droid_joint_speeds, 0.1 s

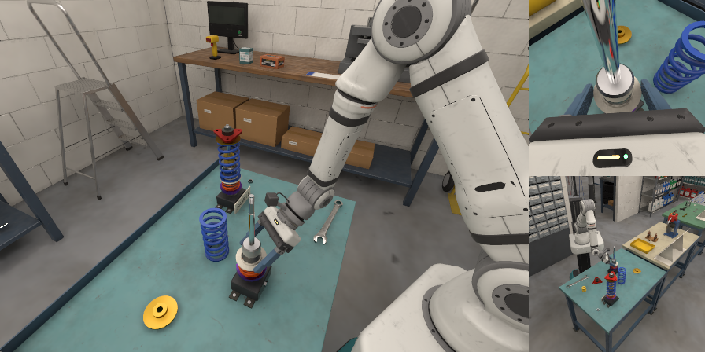R joints -11 36 134 101 46 13, 443 237 123, 11 74 -66, 99 -14 0, 77. Torso joints 476. Camera 112 446 652, 66 -47 -59, -56 -82 3

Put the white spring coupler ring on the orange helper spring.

[0.00, 0.00, 0.00, 0.00, 0.00, 0.00, 0.11, 0.000]
